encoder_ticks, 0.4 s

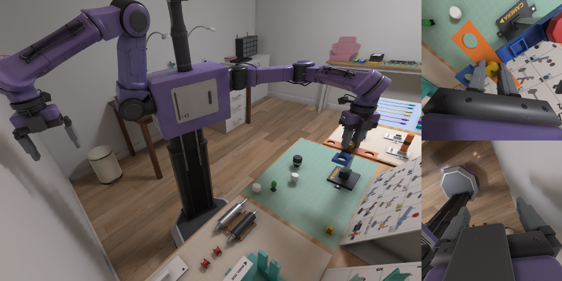R joints 170 -20 -71 128 41 -81 -55, 204 -487 397, 0 0 -100, 0 -100 0, 94. L joints 91 62 94 84 -51 -117 29, 551 390 250, 0 0 -100, 53 85 0, 26. Torso joints 789. Base. Camera 850 -295 682, -77 36 -53, 48 87 -10
3979,1821,1236,3504,2509,1122,1423,94,3080,2754,3122,3004,1470,719,2381,26,789,0,0,2048

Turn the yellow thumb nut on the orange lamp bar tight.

3980,1818,1236,3501,2511,1116,1427,94,3023,2753,3199,3005,1460,688,1738,0,788,0,0,2048
